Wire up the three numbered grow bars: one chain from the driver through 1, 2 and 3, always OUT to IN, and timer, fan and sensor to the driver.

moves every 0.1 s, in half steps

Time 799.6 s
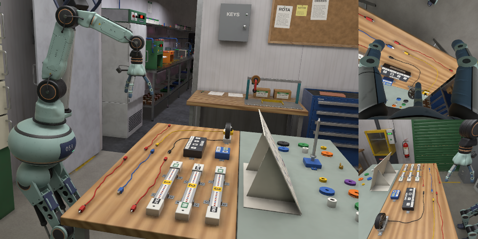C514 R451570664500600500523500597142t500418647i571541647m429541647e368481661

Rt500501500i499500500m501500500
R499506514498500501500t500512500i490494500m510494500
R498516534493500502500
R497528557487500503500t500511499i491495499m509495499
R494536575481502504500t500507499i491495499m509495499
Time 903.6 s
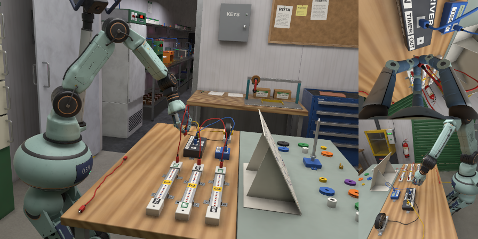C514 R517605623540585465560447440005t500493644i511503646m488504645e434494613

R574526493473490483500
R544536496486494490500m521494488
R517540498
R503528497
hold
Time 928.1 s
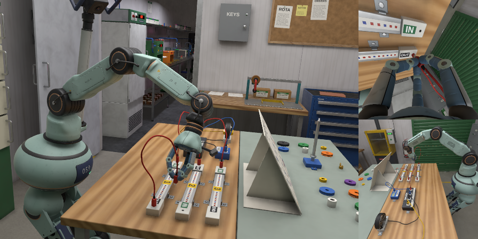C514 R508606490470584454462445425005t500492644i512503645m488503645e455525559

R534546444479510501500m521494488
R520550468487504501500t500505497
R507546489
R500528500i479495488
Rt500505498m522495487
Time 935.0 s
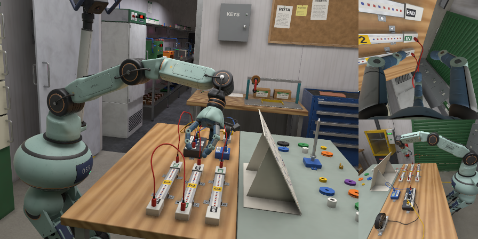C514 R525584502471582451457443430059t500463647i532519647m467519646e462532565

R507458512
R506470510
R503484505
hold
hold
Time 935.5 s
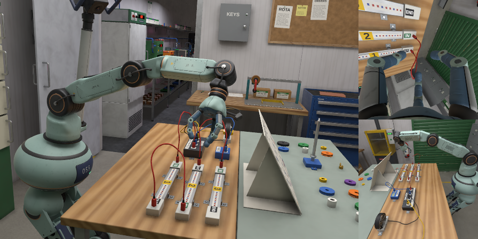C514 R526577504471582451457443430059t500463647i532519647m467519646e464534566

hold
hold
hold
hold
hold
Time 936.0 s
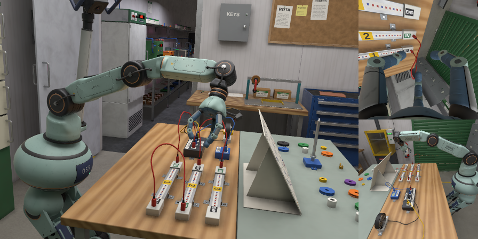C514 R526577504471582451457443430059t500463647i532519647m467519646e464534566

hold
hold
hold
hold
hold
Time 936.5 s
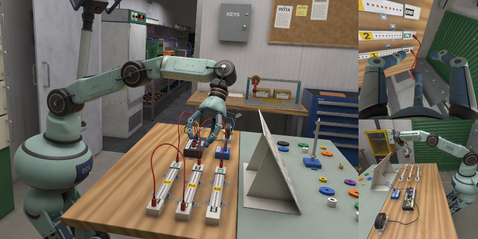C514 R526577504471582451457443430059t500463647i532519647m467519646e464534566

done
